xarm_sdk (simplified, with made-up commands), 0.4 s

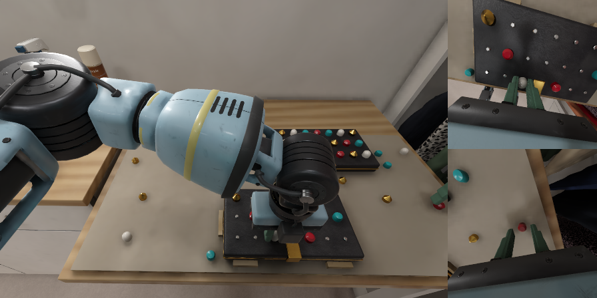R 436 -535 42, 0 1 -100, -18 -98 -1, 34. L 345 -102 66, 0 0 -100, -2 -100 0, 18. Base. Head 0 46. Camera 183 0 478, 70 0 -72, 0 -100 0
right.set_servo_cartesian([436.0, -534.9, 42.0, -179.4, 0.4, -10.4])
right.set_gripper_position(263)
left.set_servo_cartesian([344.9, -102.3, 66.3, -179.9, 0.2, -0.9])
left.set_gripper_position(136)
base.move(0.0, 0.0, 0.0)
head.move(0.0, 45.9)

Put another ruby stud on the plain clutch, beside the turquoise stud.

right.set_servo_cartesian([435.9, -535.2, 24.0, -179.4, 0.3, -10.4])
left.set_servo_cartesian([344.9, -102.1, 56.7, -179.9, 0.2, -0.9])
left.set_gripper_position(0)
